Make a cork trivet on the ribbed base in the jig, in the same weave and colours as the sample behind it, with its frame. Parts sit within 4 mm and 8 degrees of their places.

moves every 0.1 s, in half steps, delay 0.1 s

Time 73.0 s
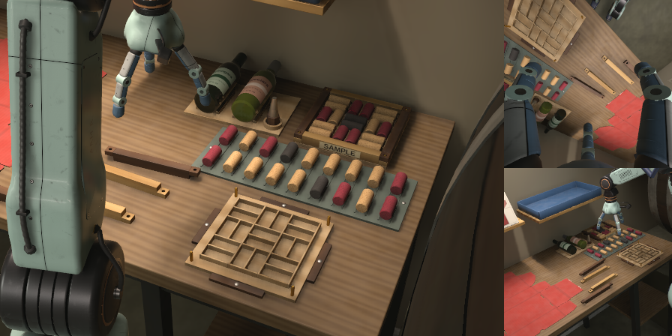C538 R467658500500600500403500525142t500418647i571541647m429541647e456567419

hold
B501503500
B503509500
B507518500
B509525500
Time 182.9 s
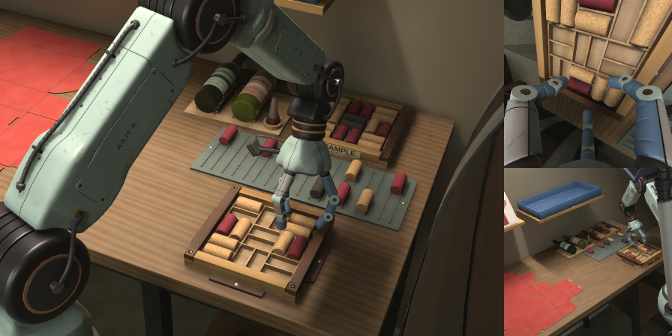C538 R528711484489593464566534567068t500458647i536521647m463521646e486600459

R537498525504538503500
R538500527504538503500
R538502527505538502500
R535502526505538502500
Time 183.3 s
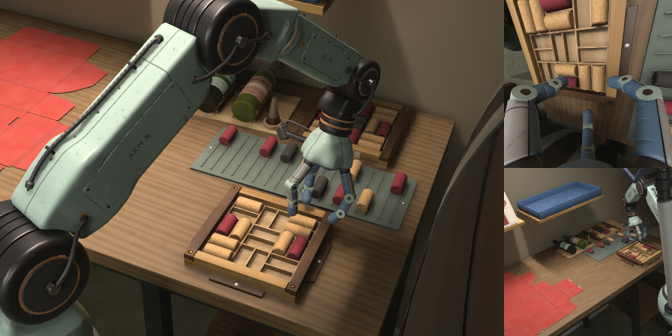C538 R536710490477593471582534546068t500458647i536521647m463521646e493608459

R537500525505538502500
R538500527505536502500
R541500528505538502500
R538502527505538502500
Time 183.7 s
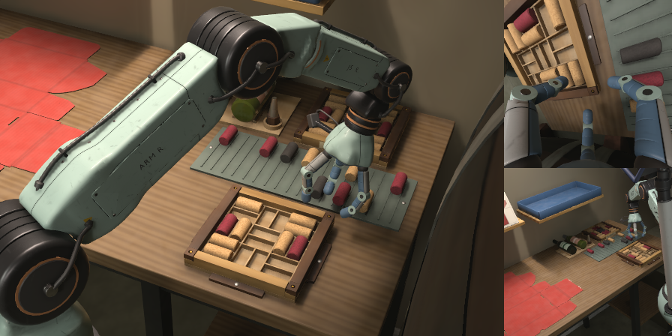C538 R544710496469594483591534522068t500458647i536521647m463521646e500616459

R538502527506538499500
R538502527506538499500
R538502527506538499500
R536504523506538499500
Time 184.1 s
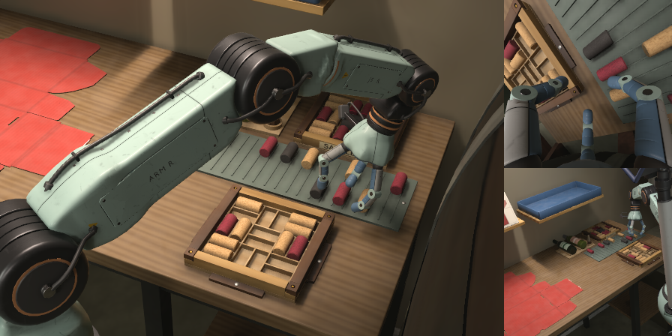C538 R552710503466594496594534496068t500458647i536521647m463521646e506625458

R532504521506538499500
R523504517506538499500
R516506512503534498500
R508502507503520498500
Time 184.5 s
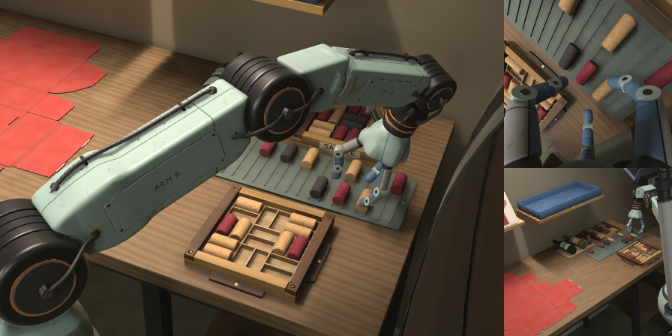C538 R559711508467594510589535470068t500458647i536521647m463521646e510630456

R504502503502506499500
R500500500
hold
R498502501
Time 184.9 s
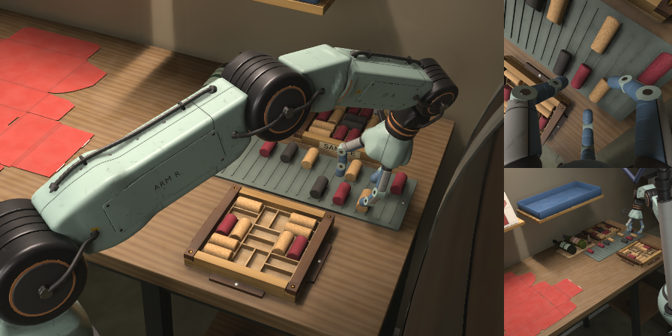C538 R560712509468594514586534463068t500458647i536521647m463521646e510629455

R499516503
R497528504t500505500i496498500m504498500
R497526504500502500500
R498516501t500505500i496498500m504498500
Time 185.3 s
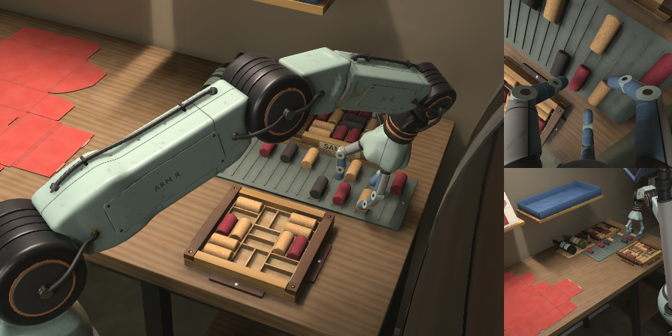C538 R560715510468594513586534463067t500459647i536521647m464521646e510631456

R500508500t500504500i496498500m504498500
Rt500504499i496497499m504498499
Rt500501500i498499500m502499500
Rt500504499i494497499m506497499
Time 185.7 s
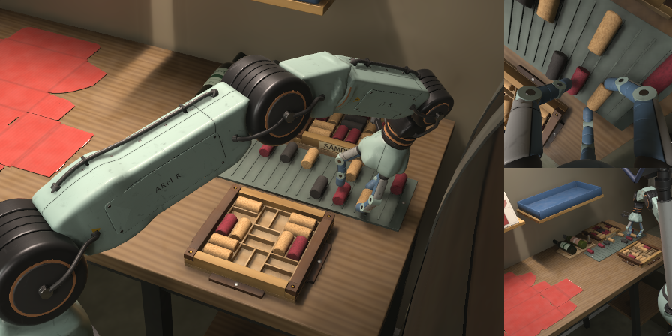C538 R559717510469594514586534462056t500465646i531518647m468518646e510632456

Rt500508498i488494497m512494497
R500498500500498500500t500499500i499500500m501500500
R499486498500486500500
R498476497498474501500i500503501m501502501
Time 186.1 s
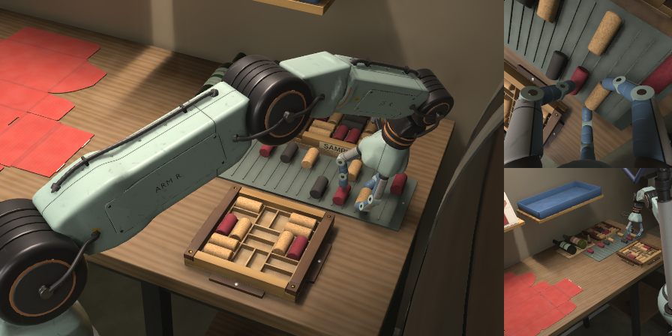C538 R559717510469594514586534463049t500470645i530515646m469516646e510632456

R493470492496468500500t500498501i499502500
R487472485494464501500m502501500
R475478473494462501500
R464486461494462501500m503500500
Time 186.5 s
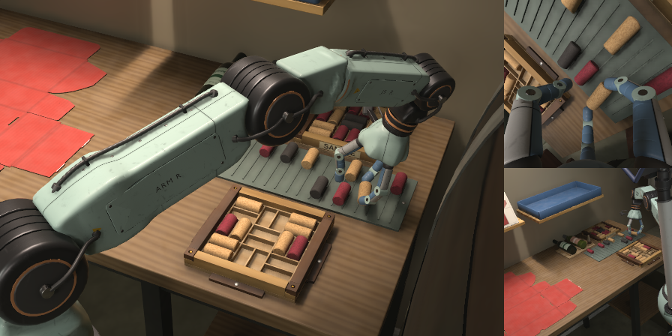C538 R558711508466594504592534483056t500465647i531518647m468518647e509633457

R455492452496462500500i498500500
R450496448496462500500
R448498444494464501500i497500499m503499499
R449498446494464501500
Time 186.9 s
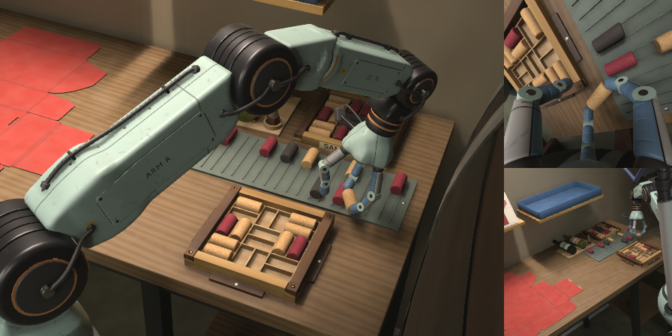C538 R549709497467594491594534509056t500465647i532518647m469518647e503618456

R449498446495462498500i497499499
R449500446495462498500i496499499
R449500446495462498500
R451498445495462498500
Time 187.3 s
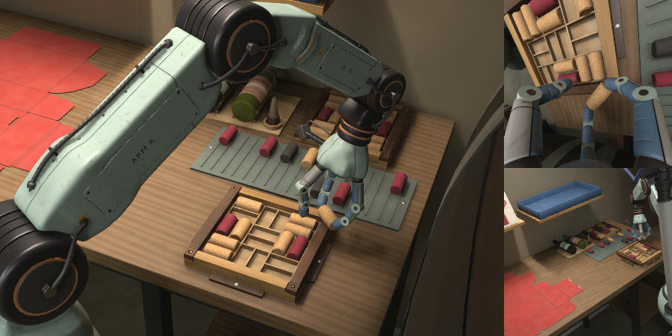C538 R537709484472594479588534534055t500465647i531518647m469518647e495605454

R451498445495462498500m503499499
R449500446495464498500i496499500
R450500448496464497500
R452498447495462496500
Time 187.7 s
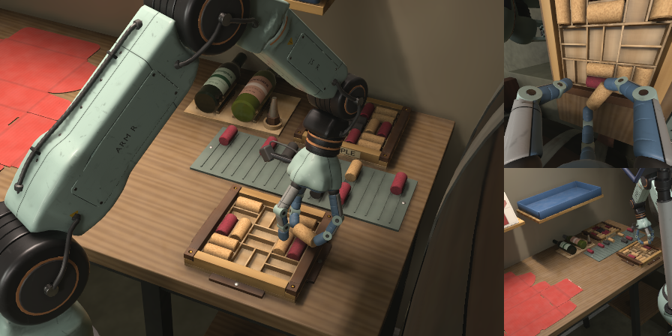C538 R527709471482593469575534557055t500465647i531518646m469518647e487594451

R455498449495462496500i496498499
R459500456496462497500
R470500467496464497500m504499499
R480500477496466497500i495499499
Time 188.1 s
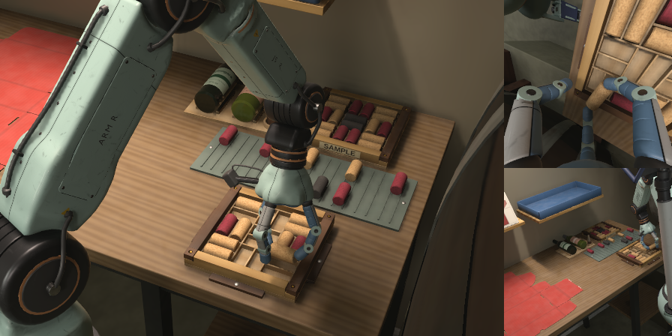C538 R517709460495593463557533575055t500465647i531517647m469517647e477585447

R491500489498478497500
hold
Ri495500499
Rm504500499
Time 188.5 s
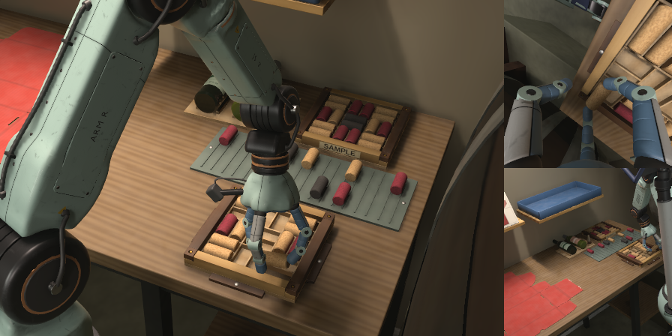C538 R515709456503592462544533584054t500465647i531517647m469517646e473582446

hold
Rm505500499
R500504500
R500516500497500499500
R500528500
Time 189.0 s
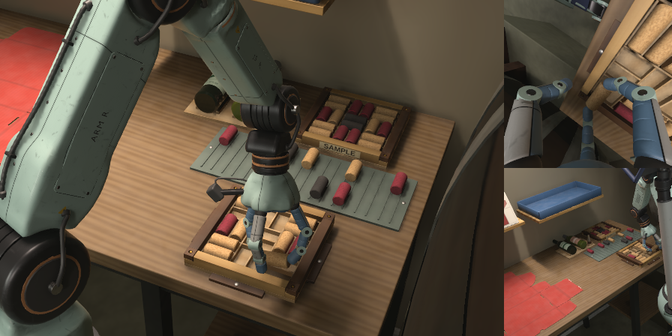C538 R515709456503592462544533583055t500465647i530517647m469518646e474583446

R500530500
R499522498t500493500i502504500m499503500
R499512498i503504500m498504500
R500504500i504504500m497504500
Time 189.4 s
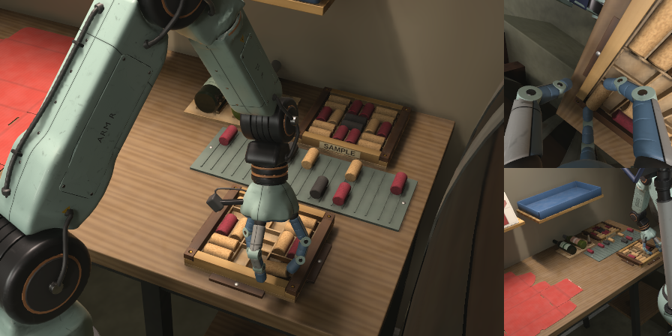C538 R515715456503592460544534583056t500464647i531518647m469518646e476586449

Ri504502500m497503500
Ri503500500m497501500
Rm497500500
Rm498499500
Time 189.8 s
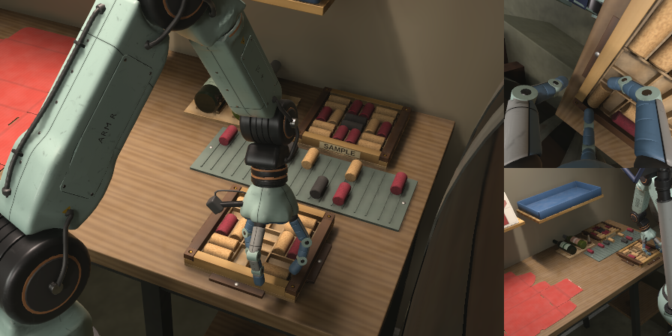C538 R515716456503592461544534583067t500458647i535521647m466522646e477586450

R502498499498496501500i501500500
R502490499497484504500
R505482502496472505500
R510478510494466506500
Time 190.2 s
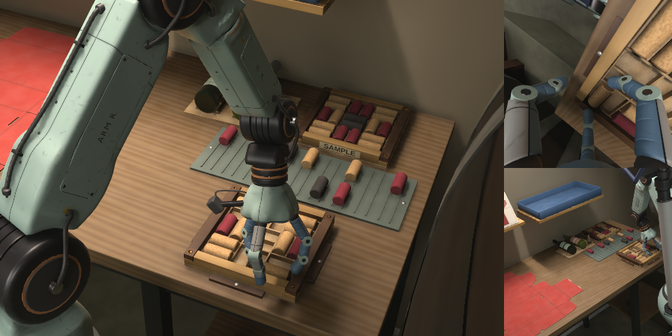C538 R515715456504591460539535585068t500458647i536521647m464521646e476586449

R519480526492464507500
R530486545492464507500
R541494560492464507500
R547498572493462504500
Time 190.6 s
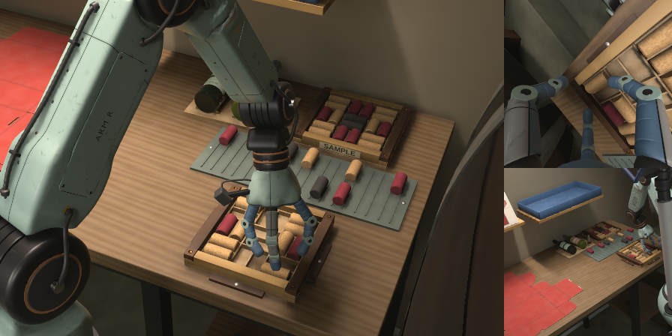C538 R520710462511590457513541590068t500458647i536521647m464521646e475586451

R551498579492462502500
R551498579490464503500
R551500579492464502500
R551502579492462502500
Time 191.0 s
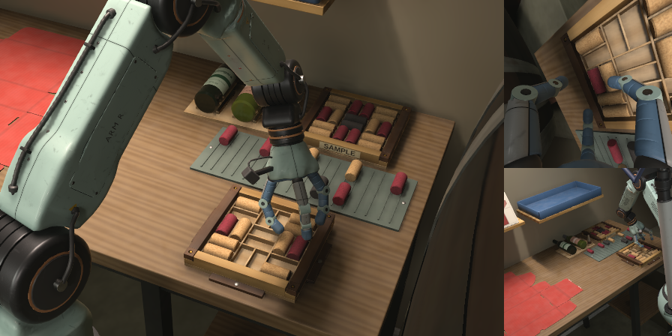C538 R531710479520587456486547587068t500458647i536521647m464521646e478594460

R550500580491462500500
R551500579491462500500
R550500580493462499500
R549500578492462498500
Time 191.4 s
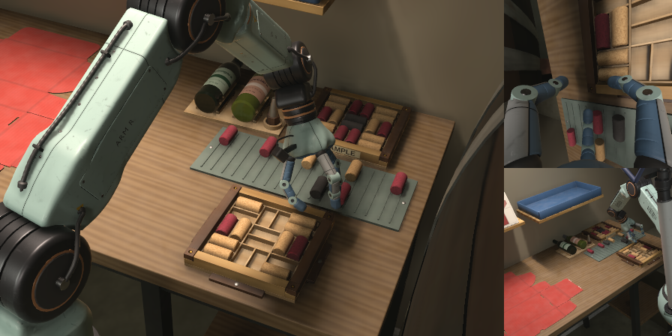C538 R542709497531585457462553576068t500458647i536521647m464521646e480605468

R550500580492462498500
R550502580492464498500
R548504576493462495500
R542506570493462495500
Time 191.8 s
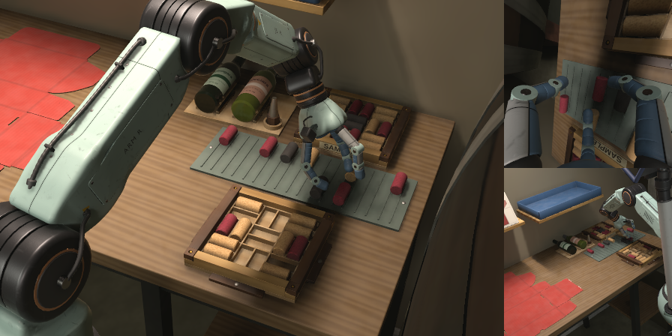C538 R553709515543582462443558558068t500458647i536521647m464521646e482618475

R537504562493462495500
R527504547493462495500
R517504530494468494500
R507502512498482497500
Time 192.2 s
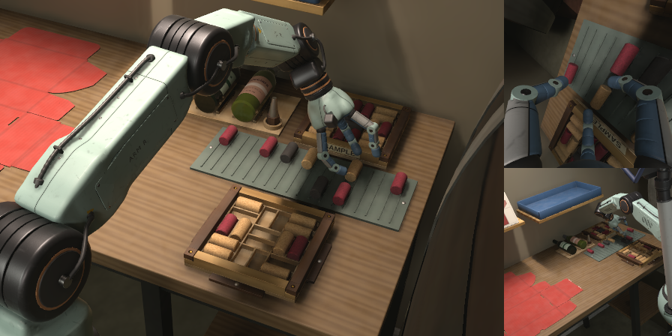C538 R561710529555578471431563536068t500458647i536521647m464521646e483628479

hold
hold
hold
R502516499
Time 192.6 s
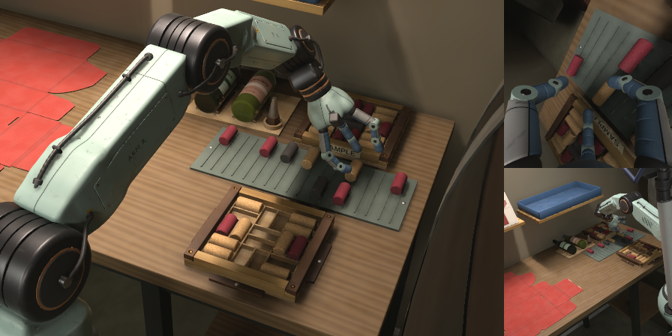C538 R562710530559577475429564530068t500458647i536521647m464521646e483627479

R503530498501502497500t500505500i496497500m504498500
R503528498
R501518497500502500500t500505500i496498500m504498500
R501508497t500501500i499500500m501499500
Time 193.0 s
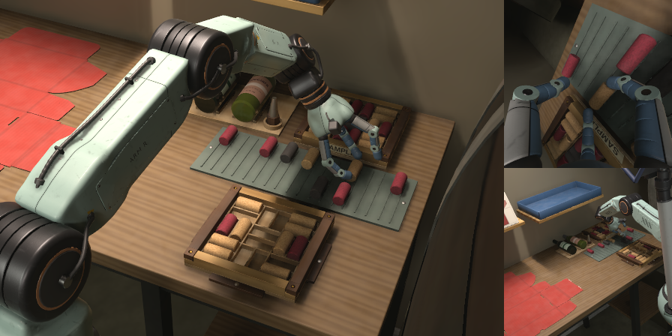C538 R562715530559576474430565531062t500462647i534519647m466520646e483630480

Rt500505499i494497499m506497499
Rt500502500i498499500m502499500
Rt500505499i494496499m506497499
Rt500499500i499500500m501500500
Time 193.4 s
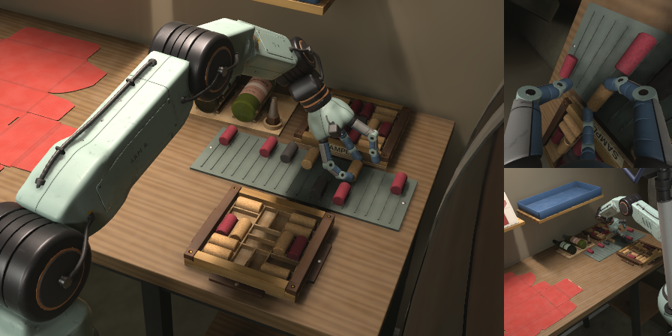C538 R563716530559576474430564531055t500466646i531518646m469518646e483631480

R500498500500502500500
R500486500500512500500i499501500
R499474498500524500500m502500500
R493470492500534500500
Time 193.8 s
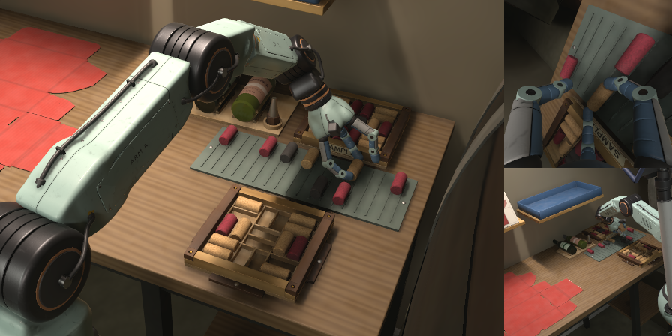C538 R563715530558576472432564534055t500465646i531517647m468518646e484632480

R487472482500538500500i498500500
R478478464500538500500
R469486449501536502500i497500500m503499500
R459492436505538502500
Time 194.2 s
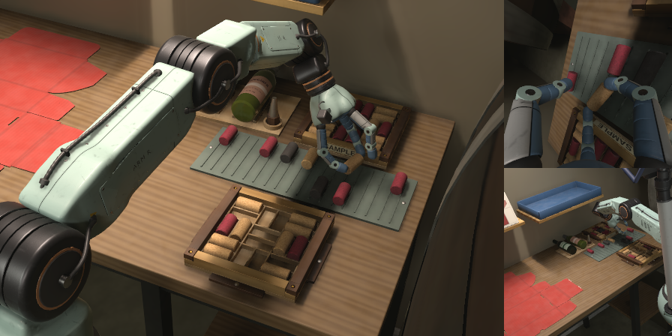C538 R559709525548577458443564551056t500465646i531518647m469518647e484637481

R455498429510538501500
R453500425513538502500i497500499
R453500425513536502500
R452498426512536500500
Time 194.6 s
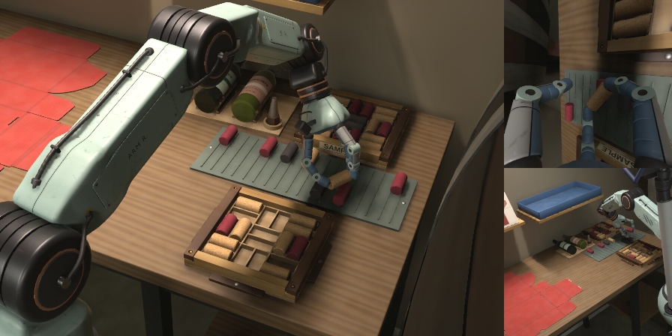C538 R550708509535580451460560570055t500465646i531518647m469517647e484621476

R452500426512538500500i497500499m503500499
R451500425512538500500
R452500426513538499500i496499499m504500499
R451500429512536498500
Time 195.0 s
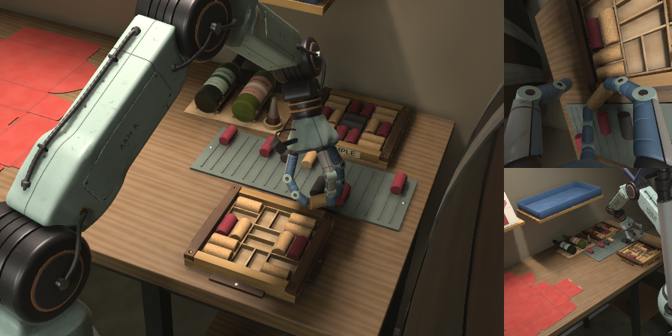C538 R539708493521585451482553583055t500465646i531518647m469517647e482606467

R450500427511536496500
R450500427511538496500
R453500428510538494500
R454500434510536494500
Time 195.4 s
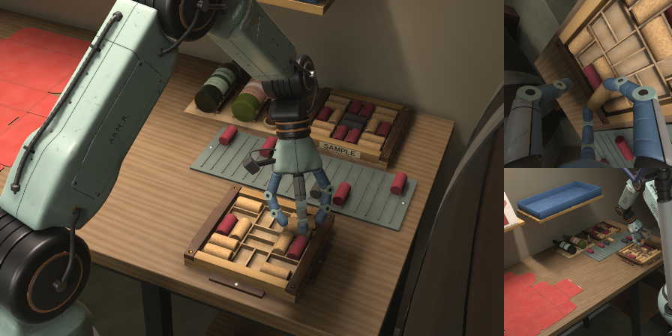C538 R528709477511589455508544589055t500465646i531518646m469518647e479594458

R459500443508536493500m504499499
R469500458508538493500
R478502473508534493500
R488502486504520495500i495499499
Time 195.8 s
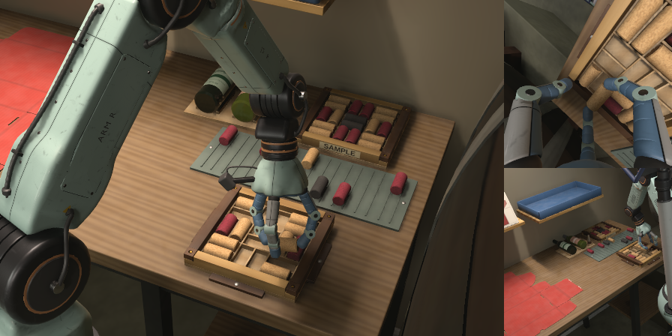C538 R519709464504592460535536586055t500465646i531518646m469518647e476586450

Ri495499500
hold
Rm505499500
hold
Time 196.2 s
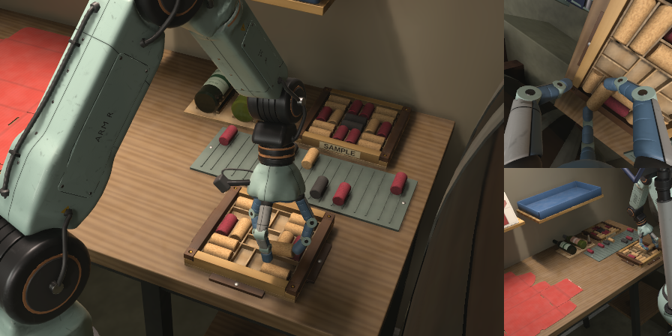C538 R518709462503592462544533583055t500465646i531518647m469517647e475585449

R502502499m505499499
R502512499499500498500i495499499
R501524502498500497500
R501528502
